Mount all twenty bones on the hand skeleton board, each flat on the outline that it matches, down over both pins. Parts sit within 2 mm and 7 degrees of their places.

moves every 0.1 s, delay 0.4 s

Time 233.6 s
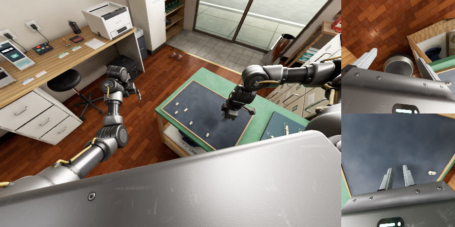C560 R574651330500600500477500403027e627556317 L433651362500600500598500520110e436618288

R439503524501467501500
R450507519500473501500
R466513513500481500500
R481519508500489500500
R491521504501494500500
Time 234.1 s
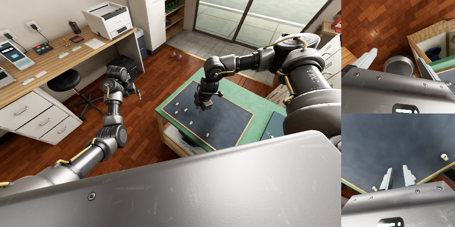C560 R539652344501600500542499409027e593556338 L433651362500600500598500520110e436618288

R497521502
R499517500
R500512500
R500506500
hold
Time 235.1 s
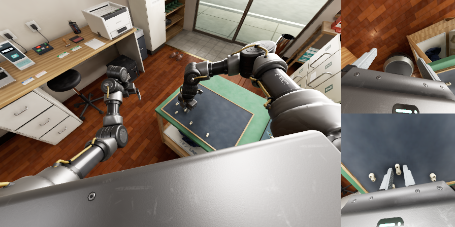C560 R523663351500600500568500426027e575564342 L433651362500600500598500520110e436618288

hold
hold
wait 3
R500497499
R500493499
R502486499
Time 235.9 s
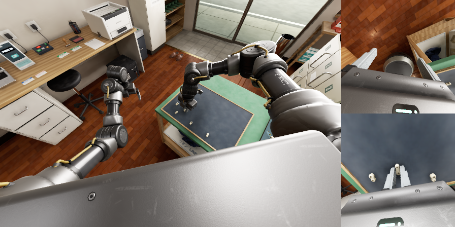C560 R523664351500600500568500426013e575564342 L433651362500600500598500520110e436618288

R505480499500499500500
R513477495500497501500
R524477491500495500500e526479497
R539481486499492500500
R553488482499488500500
R565495478499486500500
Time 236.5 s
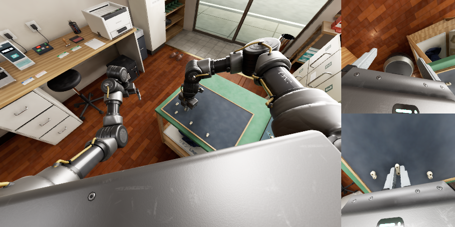C560 R524659350500600500568500427013e577561342 L433651362500600500598500520110e437618288

R571499475500484500500
R574500474500484500500
R575500473500484500500e567494456
R575500474500484499500
R574500474500483499500
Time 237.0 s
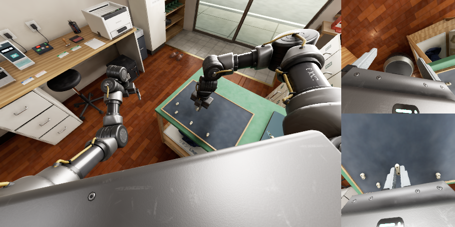C560 R544651344500600500578500438013e597554337 L433651362500600500598500520110e437618288

R574500474500483500500
R574500474500484500500
R574500474500484500500
R573500474500484499500
R574501474500483499500
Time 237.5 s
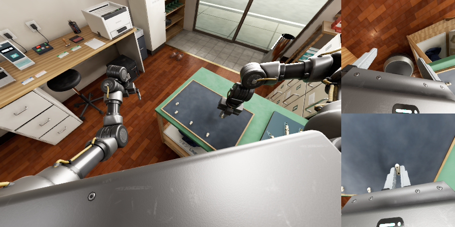C560 R579651331500600500592500461013e630552315 L433651362500600500598500520110e437618288

R574504474500483499500
R570507475500484500500
R561509479500486500500
R549510483500489499500
R535509488500492499500
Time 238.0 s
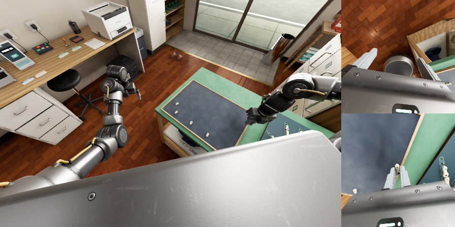C560 R618651318500600500600500490013e653553273 L433651362500600500598500520110e437618289

R521507493500495499500
R510505497
R503503499
hold
hold
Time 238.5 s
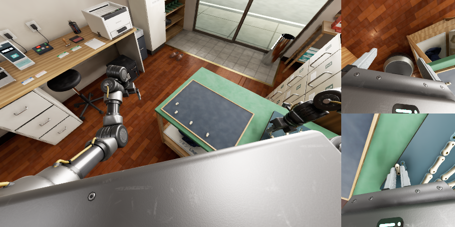C560 R642655309500600500600500508013e655552260 L433651362500600500598500520110e436618289

hold
R499501500500499500500
R499503501500497500500
R499505501500497500500
R499506500
R500506499
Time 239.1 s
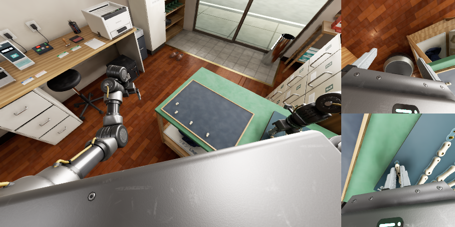C560 R645657308500600500599500510013e655552259 L433651362500600500598500520110e437618289

R500506499
R500505500
R500505500
R500504500
hold
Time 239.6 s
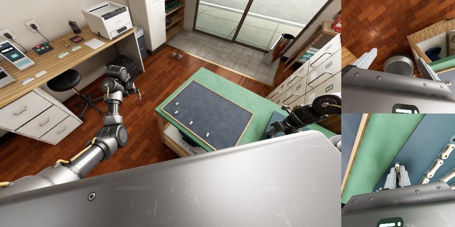C560 R644659308500600500599500513013e655552261 L433651362500600500598500520110e436618288

hold
R500501500500500500510
R500501500500500500507
hold
hold
R499499500
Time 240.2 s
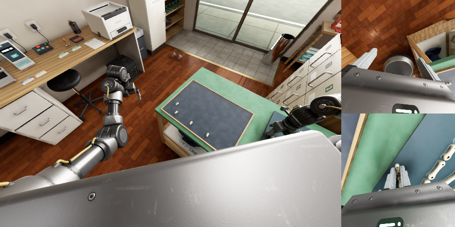C560 R645661309500600500599500513013e655553262 L433651362500600500598500520110e437618289

R499495500
R500491500
R500485500
R498481501
R491480503500502500500
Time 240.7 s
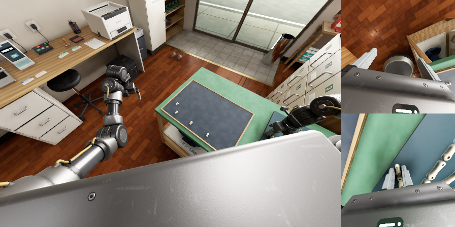C560 R644661309500600500599500513020e655553262 L433651362500600500598500520110e436618289

R481481507500504500500
R468487512500507500500
R455493515500509500507
R441498517499512500500
R433500515499514500500
